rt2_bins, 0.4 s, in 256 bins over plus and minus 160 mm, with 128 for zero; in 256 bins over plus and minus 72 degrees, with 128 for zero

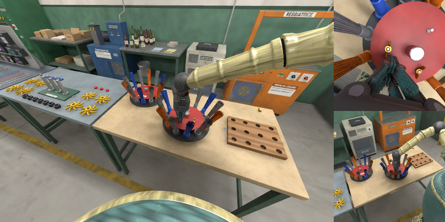R 628 91 128, 1 0 -100, 27 -96 0, 0. Base. Camera 130 22 627, 72 21 -66, 28 -96 0

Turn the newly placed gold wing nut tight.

0 149 162 128 128 128 128 255 128 128 128
